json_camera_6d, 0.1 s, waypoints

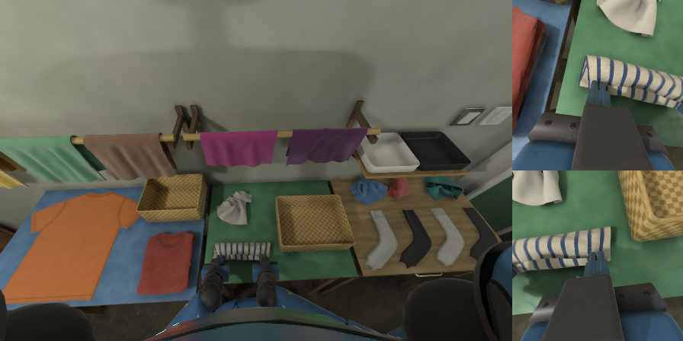R 33 368 824, -3 -6 100, 100 -4 2, 2. L -151 371 821, -4 -6 100, 100 -4 3, 2. Base. Head -3 52. Camera 1684, 0 -62 -78
{"right": {"position": [0.033, 0.368, 0.824], "rotation": [-0.040, -0.997, -0.062, 0.999, -0.041, 0.024], "gripper": 0.002}, "left": {"position": [-0.151, 0.371, 0.821], "rotation": [-0.038, -0.997, -0.062, 0.999, -0.040, 0.034], "gripper": 0.002}, "base": [0.000, 0.000, 0.000], "head": [-0.053, 0.900]}

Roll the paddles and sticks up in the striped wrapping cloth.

{"right": {"position": [0.036, 0.370, 0.825], "rotation": [-0.040, -0.997, -0.062, 0.999, -0.041, 0.024], "gripper": 0.012}, "left": {"position": [-0.153, 0.373, 0.822], "rotation": [-0.038, -0.998, -0.057, 0.999, -0.040, 0.034], "gripper": 0.012}, "base": [0.000, 0.000, 0.000], "head": [-0.053, 0.900]}
